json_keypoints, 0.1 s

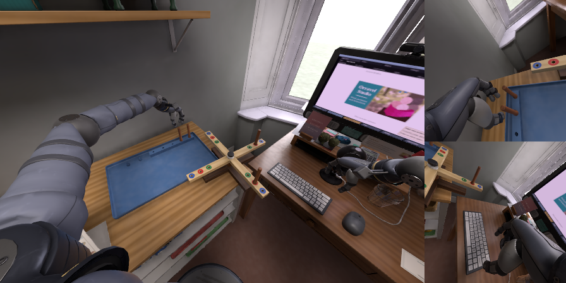R 538 -321 183, 0 0 -100, 95 30 0, 42, tips 15 8 124, 15 86 125, 7 44 74, -10 40 66, -22 39 59. L 713 413 163, 0 0 -100, -99 16 0, 32, tips 15 -23 125, 24 -70 126, 6 -70 126, -10 -40 66, -21 -39 59. Base. Head 17 43. Camera 130 25 641, 70 22 -68, 30 -96 0
{"right": {"points": [537.6, -320.7, 303.1, 508.2, -330.3, 183.1, 567.4, -311.9, 183.1], "thumb": [15.1, 7.9, 124.2], "index": [15.5, 85.8, 125.5], "middle": [6.5, 43.8, 74.0], "ring": [-9.6, 39.8, 66.1], "little": [-21.5, 39.1, 59.2]}, "left": {"points": [713.3, 412.8, 283.4, 687.9, 416.7, 163.4, 739.0, 408.4, 163.5], "thumb": [14.7, -23.1, 124.7], "index": [24.1, -70.2, 126.0], "middle": [6.4, -69.6, 125.6], "ring": [-9.6, -40.3, 65.6], "little": [-21.2, -39.1, 59.4]}, "base": [0.0, 0.0, 0.000], "head": [0.300, 0.747]}

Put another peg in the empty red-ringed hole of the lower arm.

{"right": {"points": [537.6, -321.3, 303.3, 508.3, -330.8, 183.3, 567.3, -312.4, 183.3], "thumb": [15.2, 8.2, 124.2], "index": [15.5, 85.9, 125.5], "middle": [6.5, 43.7, 73.6], "ring": [-9.7, 39.7, 66.1], "little": [-21.3, 39.1, 59.3]}, "left": {"points": [712.3, 415.0, 277.2, 687.0, 419.6, 157.1, 738.5, 411.4, 157.3], "thumb": [14.9, -22.4, 124.7], "index": [24.0, -70.2, 126.0], "middle": [6.4, -70.6, 125.6], "ring": [-9.7, -40.3, 65.7], "little": [-21.0, -39.0, 59.4]}, "head": [0.302, 0.747]}
